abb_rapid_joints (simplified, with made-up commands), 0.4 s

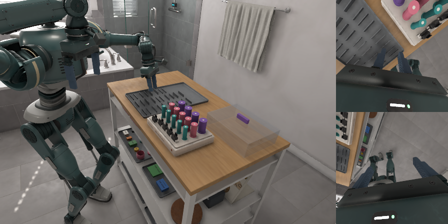R joints 146 52 -114 112 -52 98 -124, 349 -227 380, 0 0 -100, 0 -100 0, 110. L joints 75 57 -73 125 76 -93 59, 408 211 161, 19 -2 -98, -11 -99 0, 34. Torso joints 410. Base. Camera 779 -754 662, -24 81 -53, 95 31 5
T_ROB_R: MoveAbsJ [146.5,52.0,-114.4,112.4,-51.5,98.5,-124.2], v10, fine, tool0;
T_ROB_R: g_MoveTo 110.0;
T_ROB_L: MoveAbsJ [75.4,57.0,-73.2,124.8,76.2,-92.7,59.1], v10, fine, tool0;
T_ROB_L: g_MoveTo 34.1;
Set_torso [410.0];
Set_base [0.0,0.0,0.0];

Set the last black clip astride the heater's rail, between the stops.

T_ROB_L: MoveAbsJ [75.0,47.5,-74.7,120.4,70.2,-96.3,78.6], v100, fine, tool0;
